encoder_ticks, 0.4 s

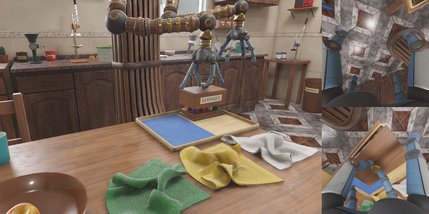R joints 59 34 -97 100 34 -94 59, 569 -176 164, 0 0 -100, 95 -30 0, 21, tips 0 -20 178, 123 0 175, 0 20 178, -124 0 174. L joints -73 40 99 115 -41 -103 50, 539 221 259, 0 0 -100, 0 -100 0, 195, tips 0 110 179, 110 0 179, 0 -110 179, -110 0 179. Torso joints 607. Base. Camera 1151 -1104 389, -65 70 -30, 73 68 0
2725,2438,944,3184,2434,975,2723,21,0,-20,178,123,0,175,0,20,178,-124,0,174,1220,2507,3171,3351,1581,876,2619,195,0,110,179,110,0,179,0,-110,179,-110,0,179,607,0,0,2048

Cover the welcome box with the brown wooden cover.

2724,2430,937,3158,2425,999,2715,6,0,-5,169,130,0,170,0,-4,164,-129,0,171,1220,2507,3172,3351,1581,876,2619,195,0,110,179,110,0,179,0,-110,179,-110,0,179,607,0,0,2048
